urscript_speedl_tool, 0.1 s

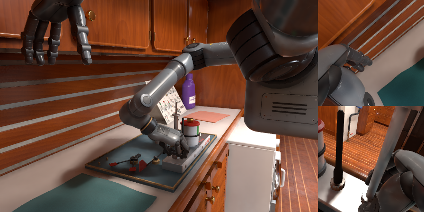R 58 323 760, 23 91 35, 93 -9 -36, 33, tips 17 22 123, 26 72 124, 6 71 124, -13 40 67. L -182 -6 446, 0 100 0, 87 0 -50, 96, tips 17 13 122, 29 -106 123, 6 -107 125, -18 -107 121. Base. Camera 390, 0 20 98, 100 1 0

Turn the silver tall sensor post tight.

speedl(in_tool([-0.004, 0.001, -0.001, 0.57, -0.05, -1.24]), a=5) # right
rq_move(169) # right
set_thumb([0.000, 0.000, 0.000]) # right
set_index([0.000, 0.000, 0.000]) # right
set_middle([0.000, 0.000, 0.000]) # right
set_ring([0.000, 0.000, 0.000]) # right
speedl(in_tool([0.000, 0.000, 0.000, 0.00, 0.00, 0.00]), a=5) # left
rq_move(0) # left
set_thumb([0.000, 0.000, 0.000]) # left
set_index([0.000, 0.000, 0.000]) # left
set_middle([0.000, 0.000, 0.000]) # left
set_ring([0.000, 0.000, 0.000]) # left
set_base([0.000, 0.000, 0.00])
